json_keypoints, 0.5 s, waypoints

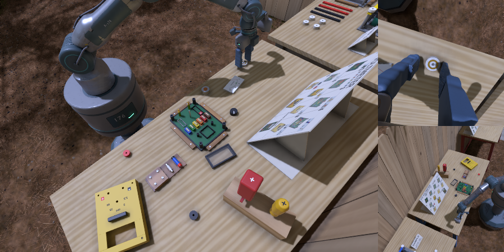R 389 621 27, 0 9 -100, -4 100 9, 47. Base. Camera 892 -25 697, -49 25 -84, 62 78 -13
{"arm": {"points": [389.4, 610.5, 146.5, 390.6, 588.1, 24.0, 388.1, 654.4, 30.0]}, "base": [0.0, 0.0, 0.000]}

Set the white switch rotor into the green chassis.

{"arm": {"points": [388.9, 610.2, 131.4, 390.2, 587.8, 8.9, 387.7, 654.2, 14.9]}}
